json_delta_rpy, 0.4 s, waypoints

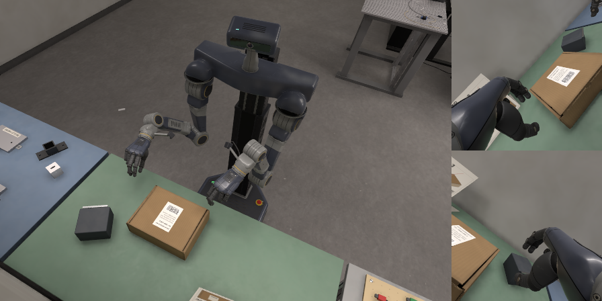R 503 -271 182, 63 11 -77, 75 13 64, 49, tips 15 14 124, 23 79 125, 6 79 125, -10 40 66, -21 39 59. L 470 84 201, 24 -10 -97, -90 35 -26, 50, tips 15 -14 124, 23 -79 125, 6 -80 125, -10 -40 66, -22 -39 60. Base. Camera 1011 306 1174, -61 -23 -76, -43 90 7

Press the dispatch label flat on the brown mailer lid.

{"right": {"position": {"x": 0.4, "y": -0.1, "z": -0.2}, "thumb": {"thumb_x": 0.1, "thumb_y": -0.1, "thumb_z": 0.0}, "ring": {"ring_x": -0.1, "ring_y": -0.1, "ring_z": 0.0}, "little": {"little_x": 0.3, "little_y": 0.0, "little_z": -0.1}}, "left": {"position": {"x": -6.6, "y": 7.4, "z": 1.6}, "rotation": {"roll": 0.0, "pitch": 0.0, "yaw": 1.0}, "thumb": {"thumb_x": 0.0, "thumb_y": -0.1, "thumb_z": 0.0}, "middle": {"middle_x": 0.0, "middle_y": -0.1, "middle_z": 0.0}, "ring": {"ring_x": -0.8, "ring_y": 0.0, "ring_z": -0.7}, "little": {"little_x": 0.9, "little_y": 0.0, "little_z": -0.1}}, "base": {"forward": 0.0, "left": 0.1, "turn_left": 0.0}}
